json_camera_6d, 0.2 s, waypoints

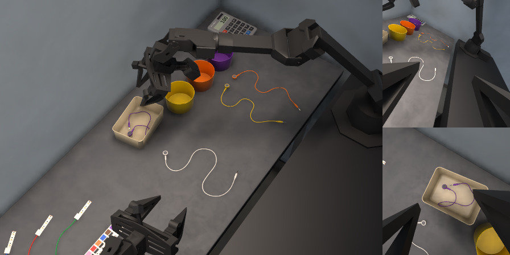R -131 -91 1319, -44 60 67, -21 -79 57, 66. L -45 169 1033, 55 -45 70, 83 30 -46, 66. Camera 1198, -1 -57 -82
{"right": {"position": [-0.131, -0.091, 1.319], "rotation": [-0.871, -0.113, -0.478, -0.210, -0.794, 0.570], "gripper": 0.066}, "left": {"position": [-0.045, 0.169, 1.033], "rotation": [0.002, -0.838, -0.545, 0.834, 0.302, -0.461], "gripper": 0.066}}

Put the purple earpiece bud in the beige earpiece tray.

{"right": {"position": [-0.124, -0.102, 1.311], "rotation": [-0.875, -0.109, -0.472, -0.209, -0.794, 0.570], "gripper": 0.066}, "left": {"position": [-0.044, 0.168, 1.033], "rotation": [0.004, -0.838, -0.546, 0.835, 0.303, -0.460], "gripper": 0.066}}
